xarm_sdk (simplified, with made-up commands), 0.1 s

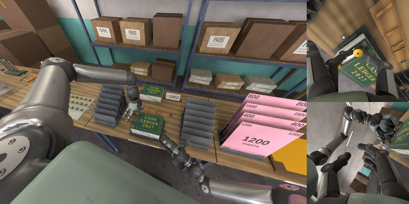R 344 70 191, 14 90 41, 42 32 -85, 32, tips 0 -27 146, 23 9 146, 0 23 147, -23 23 147. L 488 331 113, 0 0 -100, 85 -53 0, 22, tips 0 21 145, 23 -100 131, 0 -19 147, -23 -99 133. Base. Camera 127 34 751, 60 27 -75, 41 -91 0
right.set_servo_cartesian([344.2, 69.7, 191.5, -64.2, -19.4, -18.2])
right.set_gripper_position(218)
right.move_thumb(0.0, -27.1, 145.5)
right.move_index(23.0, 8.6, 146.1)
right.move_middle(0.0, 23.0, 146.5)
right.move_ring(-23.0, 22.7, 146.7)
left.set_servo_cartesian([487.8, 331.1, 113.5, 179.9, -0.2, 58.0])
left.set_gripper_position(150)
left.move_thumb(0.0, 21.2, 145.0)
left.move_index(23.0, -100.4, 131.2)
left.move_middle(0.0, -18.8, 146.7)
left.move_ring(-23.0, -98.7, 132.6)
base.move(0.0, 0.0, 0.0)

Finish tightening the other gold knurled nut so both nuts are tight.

right.set_servo_cartesian([344.0, 69.8, 191.5, -64.2, -19.4, -18.2])
right.set_gripper_position(215)
right.move_thumb(0.0, -27.3, 145.6)
right.move_index(23.0, 8.5, 146.1)
right.move_middle(0.0, 23.0, 146.3)
right.move_ring(-23.0, 23.4, 146.7)
left.set_servo_cartesian([488.1, 331.3, 113.2, 180.0, -0.1, 56.5])
left.set_gripper_position(32)
left.move_thumb(0.0, 3.2, 138.0)
left.move_index(23.0, -98.4, 133.2)
left.move_middle(0.0, 7.2, 134.7)
left.move_ring(-23.0, -97.7, 132.6)
base.move(-0.1, 0.0, 0.0)
